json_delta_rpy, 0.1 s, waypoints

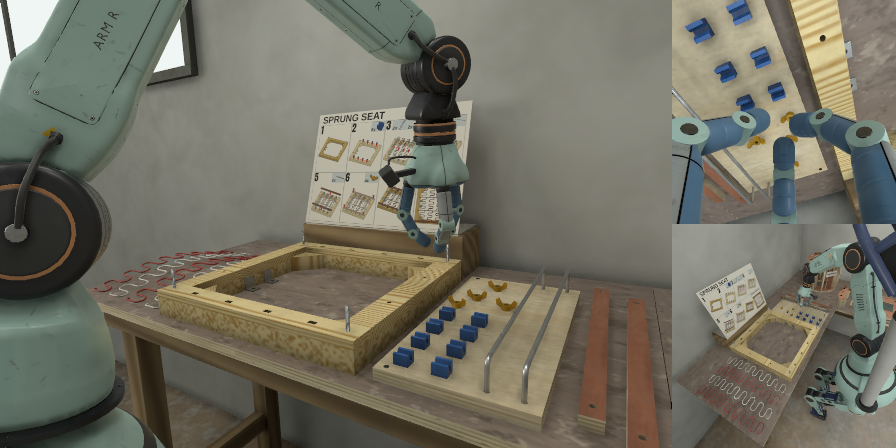R 403 -225 135, 11 4 -99, 78 62 11, 16, tips 0 -21 144, 12 7 143, -12 7 143. Base. Camera -200 -458 283, 81 56 -18, 56 -83 -4

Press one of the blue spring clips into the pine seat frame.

{"arm": {"position": {"x": 7.6, "y": -18.0, "z": -12.0}, "rotation": {"roll": -0.1, "pitch": -0.4, "yaw": -2.8}, "grip": 0.22, "thumb": {"thumb_x": 0.0, "thumb_y": -2.8, "thumb_z": 2.9}, "index": {"index_x": 8.9, "index_y": 5.0, "index_z": 4.0}, "middle": {"middle_x": -8.9, "middle_y": 5.0, "middle_z": 4.0}}, "base": {"forward": -0.5, "left": 0.3, "turn_left": 0.0}}
